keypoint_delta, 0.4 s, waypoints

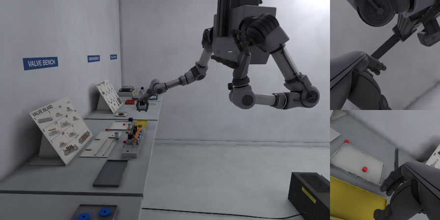R -165 431 1737, 1 100 0, -97 1 24, 36, tips 15 21 124, 23 72 126, 5 73 126, -11 41 65, -27 37 59. L 223 -28 914, -78 -62 -4, -62 78 -4, 96, tips 15 12 123, 26 -105 124, 5 -106 125, -16 -106 122, -40 -102 103. Base. Camera 545, 0 24 97, 100 -1 0

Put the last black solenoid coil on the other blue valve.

R498499502504499497495499499t500500500i500500500m500500500r500500500l500500500 L499499501500503500499502500t500500500i500500500m500500500 B550441500
